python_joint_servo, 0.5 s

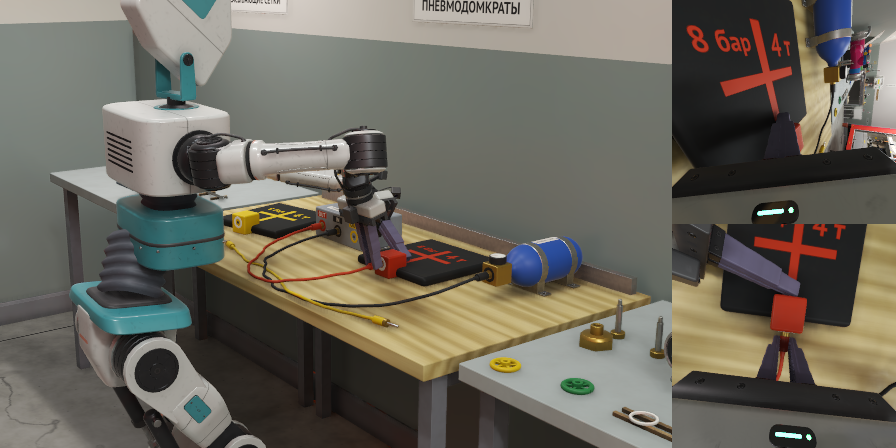R joints 98 41 -109 110 -103 69 -114, 488 -166 42, 25 2 -97, 9 -100 1, 16. L joints 70 2 -80 43 -59 51 -161, 587 -154 39, 2 -82 -57, 2 -57 82, 0. Torso joints 295. Base. Camera -711 -2011 708, 49 83 -25, 86 -51 0
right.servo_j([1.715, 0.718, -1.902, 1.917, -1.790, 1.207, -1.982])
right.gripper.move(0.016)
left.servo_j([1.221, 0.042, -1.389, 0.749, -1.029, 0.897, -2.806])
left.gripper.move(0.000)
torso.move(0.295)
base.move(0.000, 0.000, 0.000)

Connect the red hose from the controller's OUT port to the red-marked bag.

right.servo_j([1.715, 0.721, -1.903, 1.920, -1.791, 1.207, -1.982])
right.gripper.move(0.044)
left.servo_j([1.220, 0.037, -1.388, 0.743, -1.029, 0.897, -2.808])
